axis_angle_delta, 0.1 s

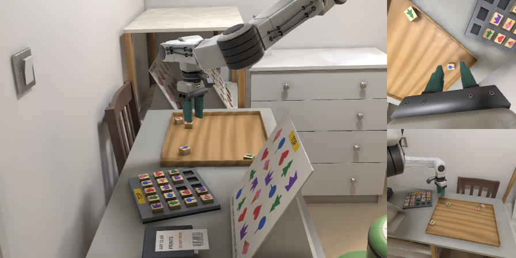R 727 -49 162, 0 0 -100, 64 77 0, 40. Base. Camera 612 1366 660, 8 -93 -36, -100 -7 -3

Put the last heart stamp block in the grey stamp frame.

position: 0.9 -6.4 0.3; rotation: 0.00 0.00 1.00 5.5
base: 0.0 0.0 0.0
